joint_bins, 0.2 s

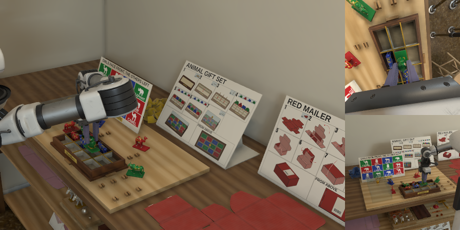R joints 44 109 -96 125 -78 74 168, 613 121 107, 0 0 -100, -100 0 0, 23. Torso joints 606. Base. Camera -77 -1132 913, 58 68 -44, 78 -62 5

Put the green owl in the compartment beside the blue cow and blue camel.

127 127 125 128 126 126 129 1 128 128 128 128
